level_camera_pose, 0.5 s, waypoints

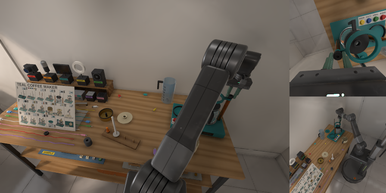R 505 518 623, 0 100 0, -93 0 37, 27. Base. Camera 780, 0 64 77, 100 0 0
R626629406500600500407500537027 B500500500

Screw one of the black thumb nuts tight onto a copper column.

R626629406500600500408500539042
